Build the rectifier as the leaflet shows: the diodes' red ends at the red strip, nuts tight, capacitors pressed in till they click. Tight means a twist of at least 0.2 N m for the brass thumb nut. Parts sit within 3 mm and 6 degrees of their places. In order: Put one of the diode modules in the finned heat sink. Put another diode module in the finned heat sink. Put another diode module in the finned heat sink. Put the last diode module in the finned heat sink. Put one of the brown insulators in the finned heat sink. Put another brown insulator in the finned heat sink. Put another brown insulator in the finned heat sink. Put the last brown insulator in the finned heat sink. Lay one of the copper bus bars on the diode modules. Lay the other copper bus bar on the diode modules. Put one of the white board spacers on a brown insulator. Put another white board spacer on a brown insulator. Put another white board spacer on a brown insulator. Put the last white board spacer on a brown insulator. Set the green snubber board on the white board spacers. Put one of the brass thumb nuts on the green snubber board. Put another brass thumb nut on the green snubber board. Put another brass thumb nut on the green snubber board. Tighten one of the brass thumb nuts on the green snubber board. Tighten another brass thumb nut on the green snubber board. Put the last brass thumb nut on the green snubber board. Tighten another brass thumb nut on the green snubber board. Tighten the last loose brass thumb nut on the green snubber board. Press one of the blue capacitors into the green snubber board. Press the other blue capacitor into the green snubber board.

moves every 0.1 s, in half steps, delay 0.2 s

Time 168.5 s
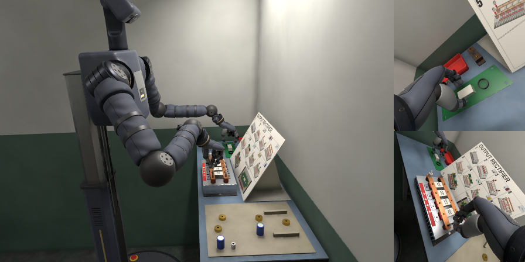C519 R511622501503600502576496565004t515536624i524554626m506556625r490542556l478542551e470577406 L543643618500600500400500499036t515479625i524427625m506427625r490460566l478461560e439589620

R500512500
R500510500
R500508500
hold
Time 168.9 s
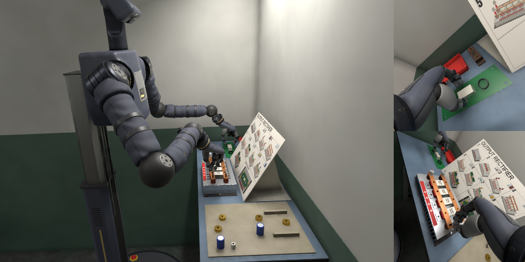C519 R511626502502600502576497565004t515536624i524554626m506556625r490542556l478542551e469578407 L543643618500600500400500499036t515479625i524427625m506427625r490460566l478461560e439589620

hold
hold
R500514500
R500528500
R500532498
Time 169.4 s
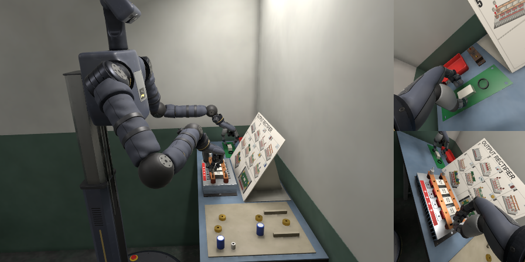C519 R511626502502600502576497565004t515536624i524554626m506556625r490542556l478542551e468579407 L543643618500600500400500499036t515479625i524427625m506427625r490460566l478461560e439589620

R500528498t503511497r499501500
R498516500
hold
hold
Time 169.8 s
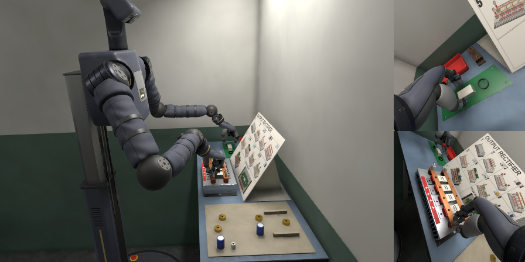C519 R511632502502600502576497565004t515536624i524554626m506556625r490542556l478542551e467580407 L543643618500600500400500499036t515479625i524427625m506427625r490460566l478461560e439589620

R500502500
Rt501507498i499496498m500496498
R500500500t500502499i500499499m500499499
Rt500499500i500501500m500501500
Rt500498500i500502500m500502500
Rt500497500i500503500m500503500
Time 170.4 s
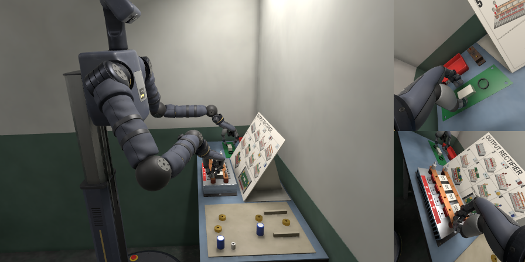C519 R511633502502600502576497565006t516535624i525555625m507557625r490543556l478542551e467581408 L543643618500600500400500499036t515479625i524427625m506427625r490460566l478461560e439589620

Rt500496500i500504500m500504500
R500496500t500493500i499511500m500508500r500499502l501498502
R500480500t500495500i499509500r500498506l500499503
R500462496r500499504l501498506
